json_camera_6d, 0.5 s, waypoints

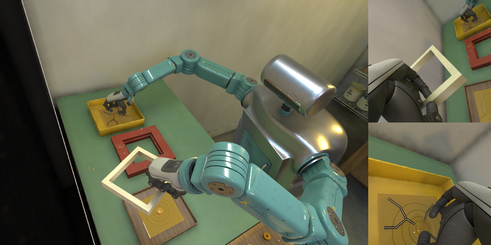R -330 -46 1085, -15 74 66, -96 -27 8, 17, tips 17 24 107, 17 67 108, 6 45 63. L -49 159 528, -17 72 68, 85 45 -26, 0, tips 18 -35 106, 18 -58 109, 6 -35 74. Base. Camera 782, 16 -72 -68
{"right": {"position": [-0.330, -0.046, 1.085], "rotation": [-0.236, 0.621, -0.747, -0.959, -0.271, 0.078], "gripper": 0.017, "thumb": [0.017, 0.024, 0.107], "index": [0.017, 0.067, 0.108], "middle": [0.006, 0.045, 0.063]}, "left": {"position": [-0.049, 0.159, 0.528], "rotation": [0.496, -0.533, 0.686, 0.852, 0.452, -0.264], "gripper": 0.000, "thumb": [0.018, -0.035, 0.106], "index": [0.018, -0.058, 0.109], "middle": [0.006, -0.035, 0.074]}, "base": [0.000, 0.000, 0.000]}

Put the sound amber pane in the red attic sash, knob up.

{"right": {"position": [-0.285, -0.029, 1.003], "rotation": [-0.091, 0.661, -0.745, -0.984, -0.175, -0.035], "gripper": 0.029, "thumb": [0.015, 0.016, 0.108], "index": [0.016, 0.078, 0.107], "middle": [0.006, 0.044, 0.073]}, "left": {"position": [-0.048, 0.158, 0.527], "rotation": [0.496, -0.532, 0.686, 0.852, 0.453, -0.264], "gripper": 0.000, "thumb": [0.020, -0.050, 0.097], "index": [0.022, -0.042, 0.098], "middle": [0.006, -0.035, 0.074]}, "base": [0.000, 0.000, 0.000]}
